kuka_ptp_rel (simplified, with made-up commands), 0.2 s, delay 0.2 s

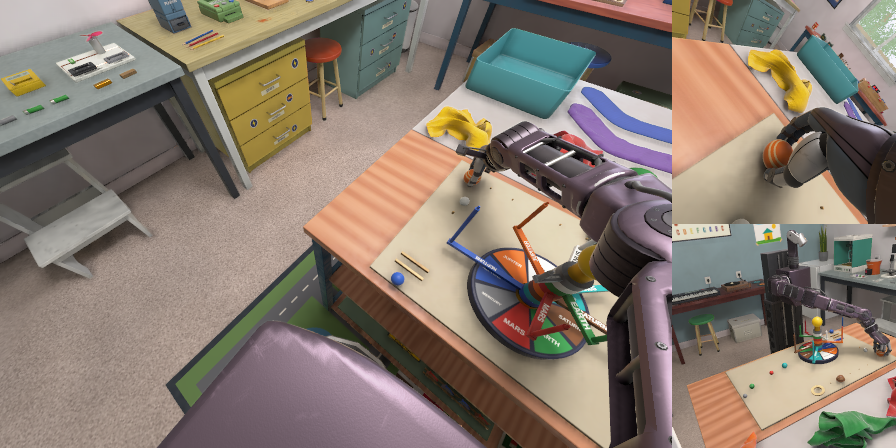R joints 87 3 -114 48 76 -42 50, 674 25 33, 0 0 -100, 98 18 0, 37, tips 13 13 105, 20 62 106, 5 62 105, -8 34 56, -18 33 50. Torso joints 563. Base. Camera 107 40 514, 43 32 -85, 59 -80 0

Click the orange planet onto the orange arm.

GRIP(19.4)
SET_thumb({thumb_x 0.4, thumb_y 8.1, thumb_z -1.8})
SET_index({index_x -0.3, index_y -1.5, index_z -1.3})
SET_middle({middle_x -0.4, middle_y -2.6, middle_z -1.2})
SET_ring({ring_x 0.0, ring_y 0.0, ring_z -2.1})
SET_little({little_x -0.1, little_y 0.0, little_z -1.0})
